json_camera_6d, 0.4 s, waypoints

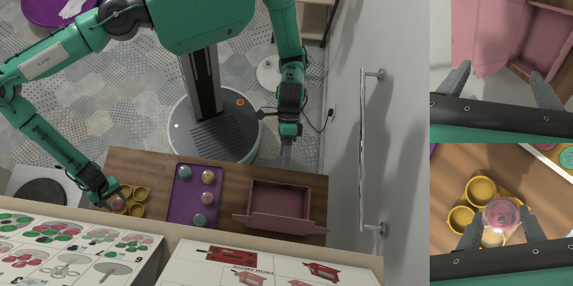R -375 232 1327, 26 61 75, -81 56 -17, 51. L 226 46 1118, -2 94 34, 10 -34 94, 86. Base. Camera 1380, -6 -38 -92
{"right": {"position": [-0.375, 0.232, 1.327], "rotation": [0.521, 0.567, -0.639, -0.814, 0.556, -0.170], "gripper": 0.051}, "left": {"position": [0.226, 0.046, 1.118], "rotation": [-0.995, -0.049, 0.092, 0.103, -0.335, 0.936], "gripper": 0.086}, "base": [0.000, 0.000, 0.000]}

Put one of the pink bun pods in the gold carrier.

{"right": {"position": [-0.387, 0.245, 1.353], "rotation": [0.531, 0.560, -0.636, -0.806, 0.567, -0.173], "gripper": 0.046}, "left": {"position": [0.226, 0.047, 1.119], "rotation": [-0.995, -0.049, 0.092, 0.103, -0.336, 0.936], "gripper": 0.086}, "base": [0.000, 0.000, 0.000]}
